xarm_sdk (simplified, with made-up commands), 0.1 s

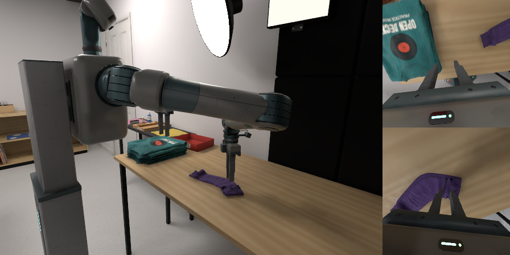R 526 -287 66, -4 -6 -100, -54 -84 7, 24. L 466 161 198, 0 0 -100, 0 -100 0, 51. Base. Camera -214 -867 512, 64 74 -22, 76 -65 0
right.set_servo_cartesian([526.4, -286.9, 66.0, 176.2, 0.0, -33.0])
right.set_gripper_position(157)
left.set_servo_cartesian([465.6, 160.8, 198.0, 179.9, 0.1, 0.0])
left.set_gripper_position(335)
base.move(0.0, 0.0, 0.0)

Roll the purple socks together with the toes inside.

right.set_servo_cartesian([508.2, -314.0, 82.0, 183.6, 0.1, -33.0])
left.set_servo_cartesian([465.3, 160.6, 198.2, 180.0, 0.1, 0.0])
